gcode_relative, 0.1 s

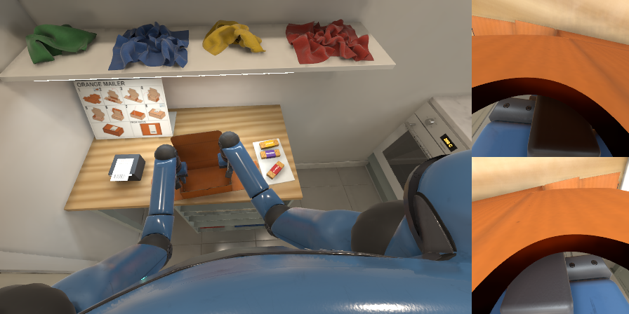R 504 -74 71, 0 1 -100, -4 -100 -1, 0. L 513 156 46, 0 0 -100, -4 -100 0, 17. Base. Camera 95 -14 854, 52 -11 -85, -21 -98 0

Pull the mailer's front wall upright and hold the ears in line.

T1 G91 G1 X-0.1 Y-0.1 Z0.5
T2 G91 G1 X0.2 Y0.0 Z-0.7 A0.0 B0.0 C0.0 S0.0
